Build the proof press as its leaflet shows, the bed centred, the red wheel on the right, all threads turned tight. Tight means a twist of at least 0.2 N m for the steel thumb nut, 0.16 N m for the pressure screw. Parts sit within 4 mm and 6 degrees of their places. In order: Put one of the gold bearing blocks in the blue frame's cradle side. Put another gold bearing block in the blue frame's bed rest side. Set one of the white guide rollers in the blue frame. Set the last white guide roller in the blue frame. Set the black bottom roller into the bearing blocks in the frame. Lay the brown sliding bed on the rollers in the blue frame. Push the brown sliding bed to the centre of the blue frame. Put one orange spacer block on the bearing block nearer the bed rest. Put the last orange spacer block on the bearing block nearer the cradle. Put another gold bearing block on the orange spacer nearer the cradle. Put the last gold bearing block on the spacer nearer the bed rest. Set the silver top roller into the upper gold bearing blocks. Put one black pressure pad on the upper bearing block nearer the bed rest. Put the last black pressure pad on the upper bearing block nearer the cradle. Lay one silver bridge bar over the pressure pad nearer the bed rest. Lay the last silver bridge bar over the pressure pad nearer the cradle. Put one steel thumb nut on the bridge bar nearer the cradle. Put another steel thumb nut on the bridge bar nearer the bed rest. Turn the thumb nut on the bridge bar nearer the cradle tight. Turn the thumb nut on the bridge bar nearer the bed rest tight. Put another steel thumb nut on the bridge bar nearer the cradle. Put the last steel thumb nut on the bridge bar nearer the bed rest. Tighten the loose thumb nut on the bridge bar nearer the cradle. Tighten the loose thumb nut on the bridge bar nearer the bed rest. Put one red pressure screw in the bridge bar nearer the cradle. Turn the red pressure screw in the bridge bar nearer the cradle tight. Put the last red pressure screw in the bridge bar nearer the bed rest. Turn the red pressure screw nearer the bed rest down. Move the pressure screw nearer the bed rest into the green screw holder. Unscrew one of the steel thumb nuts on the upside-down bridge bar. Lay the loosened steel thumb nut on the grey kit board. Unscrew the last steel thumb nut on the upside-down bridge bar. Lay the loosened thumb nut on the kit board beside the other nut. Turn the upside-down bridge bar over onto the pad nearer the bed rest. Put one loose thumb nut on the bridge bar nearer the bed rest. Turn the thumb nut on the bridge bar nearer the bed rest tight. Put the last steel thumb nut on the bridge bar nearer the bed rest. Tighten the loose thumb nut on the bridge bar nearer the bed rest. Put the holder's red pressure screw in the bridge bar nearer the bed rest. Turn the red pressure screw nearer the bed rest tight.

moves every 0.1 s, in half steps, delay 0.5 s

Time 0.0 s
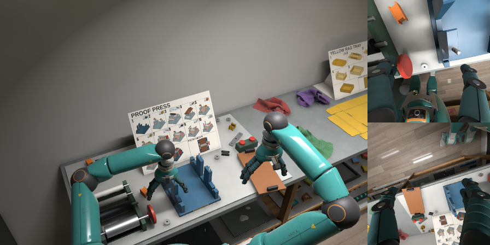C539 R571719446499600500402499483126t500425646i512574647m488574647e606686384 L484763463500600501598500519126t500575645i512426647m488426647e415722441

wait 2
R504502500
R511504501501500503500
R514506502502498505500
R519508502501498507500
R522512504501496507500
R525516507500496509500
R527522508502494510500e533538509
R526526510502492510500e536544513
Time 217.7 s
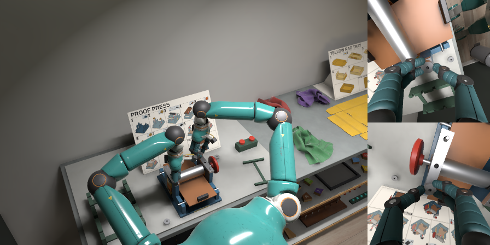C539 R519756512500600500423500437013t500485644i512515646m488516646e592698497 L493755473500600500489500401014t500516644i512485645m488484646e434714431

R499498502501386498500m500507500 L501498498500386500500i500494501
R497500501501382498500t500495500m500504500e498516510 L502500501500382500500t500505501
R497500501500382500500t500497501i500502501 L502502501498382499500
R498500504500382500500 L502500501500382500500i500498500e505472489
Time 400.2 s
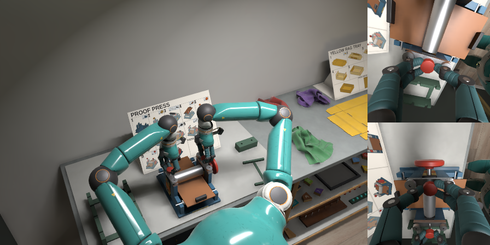C539 R523752501500600500547499412019t500483644i512518646m488518646e596703507 L487751483500600500565500424018t500518644i512481646m488483646e436708430

R502500501499540502500
hold
hold
R500496500
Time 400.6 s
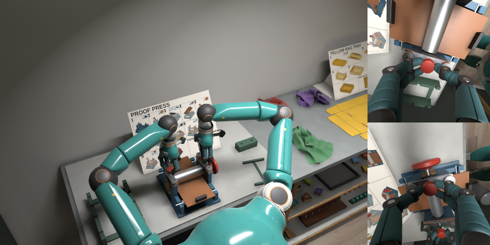C539 R523752501501600500520500402019t500482644i512519646m488519646e597702506 L487751483500600500565500424018t500518644i512481646m488483646e436708430

R500494500
hold
hold
R502498501
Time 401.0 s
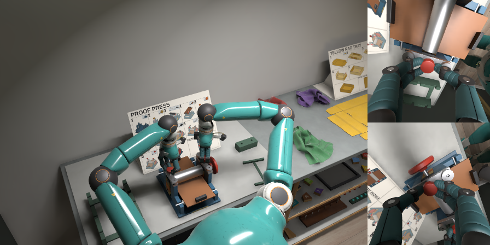C539 R523752501500600499495499400019t500482644i512519646m488519646e597701506 L487751483500600500565500424018t500518644i512481646m488483646e436708430

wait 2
R500500500
R500496500 L504498502500496500500t500487495i500513495m500511496
R500490500 L504498502500486500500t500499500i500501500m500501500
R500484500 L504498500500484500500t500501500i500498500m500499500
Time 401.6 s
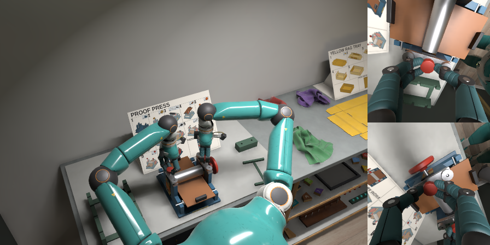C539 R523751501500600499496499400019t500482644i512519646m488519646e597701506 L487751483500600500565500424018t500518644i512481646m488483646e436708430

R502484501 L503498499t500502500i500497500m500498500
R502488501 Lt500503500i500497500m500497500
R500492500 Lt500509500i500492500m500492499
L496484498i500492500m500490499
L489456495t500507500i500495500
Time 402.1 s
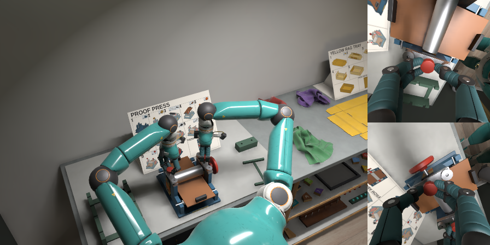C539 R523750501500600499495499400019t500482644i512519646m488519646e597700506 L487750483500600500569500427020t500519645i512481646m488482646e436708430

L467450480m500497500e483476470
L435468460t500502501e457486451
L414492448e437504437
L407512445e430520429
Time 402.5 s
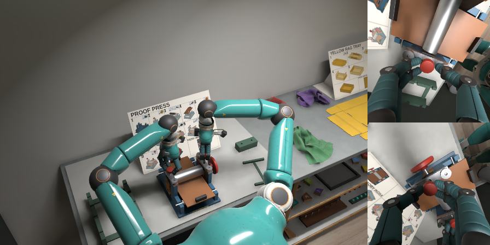C539 R523747501500600500496500400019t500482644i512519646m488519646e597699505 L487750483500600500571500430029t500523645i512476646m488477647e436707430

R500500500 L408522446e434522425
L410526447e441524423
L414524448e450522423
Rt500518493i500484494m500482493 L417524450498500499500e458522425
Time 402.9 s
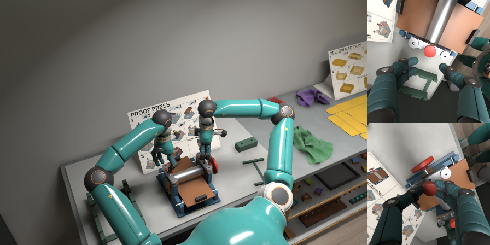C539 R523747501500600500496500400019t500482644i512519646m488519646e597699505 L479742478500600500571500430042t500530645i512471646m488470646e432704424

L433518459e470516437
L456512472
L476506486
L491502496
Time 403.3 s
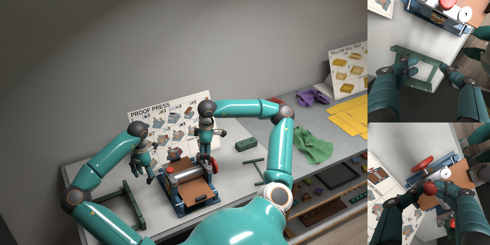C539 R523747501500600500496500400019t500482644i512519646m488519646e597699505 L459746466501600501571500430042t500530646i512471646m488471646e418708407

hold
hold
hold
R500504500
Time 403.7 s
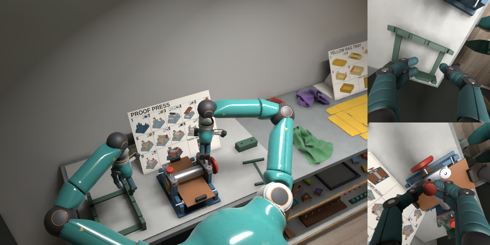C539 R523747501500600500496500400019t500482645i512518646m488518646e597699505 L445750457501600500571499430042t500530646i512471646m488471646e411712394

R500510500
R500512500
R500510500
R500508500
R500508500
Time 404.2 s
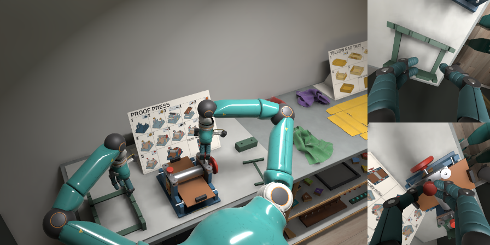C539 R523747501500600500496500400019t500482645i512518646m488518646e597699505 L443750456501600500571499430042t500530646i512471646m488471646e410712393

R500506500
R500504500
R500504500
R500504500
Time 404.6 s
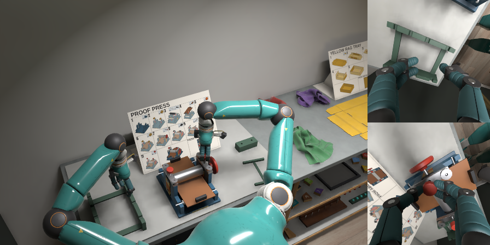C539 R523750501500600500495500400019t500482645i512518646m488518646e597700506 L443750456501600500571499430042t500530646i512471646m488471646e410712393

hold
hold
hold
hold
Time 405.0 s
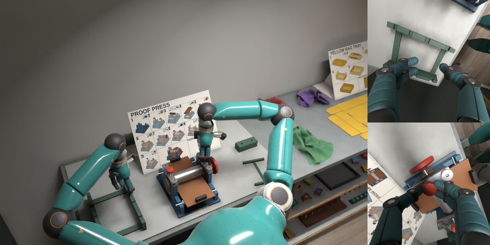C539 R523751501500600500496500400019t500482645i512518646m488518646e597701506 L443750456501600500571499430042t500530646i512471646m488471646e410712393

hold
R500488500
R500476500
R500462500
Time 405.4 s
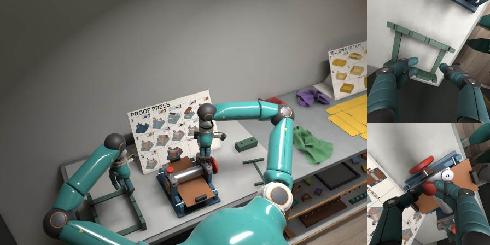C539 R523752501500600500496500400019t500482645i512518646m488518646e597701506 L443750456501600500571499430042t500530646i512471646m488471646e410712393

R500452500e496480489
R500458500
R501472498
R500496500
R500518500
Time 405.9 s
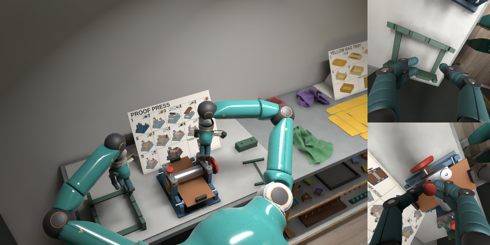C539 R523747501500600500496500400019t500482645i512518646m488518646e597699505 L443750456501600500571499430042t500530646i512471646m488471646e410712393

R500530500
R500530500
R499524502
R502516501
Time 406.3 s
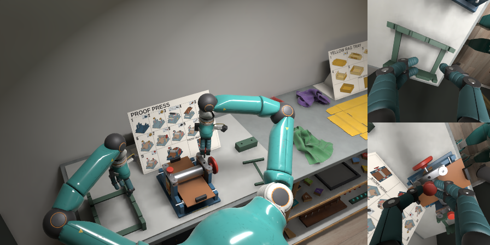C539 R523740501500600500496500400019t500482645i512518646m488518646e596697504 L443750456501600500571499430042t500530646i512471646m488471646e410712393

R500514500
R500512500
R500512500
R500510500500506500500
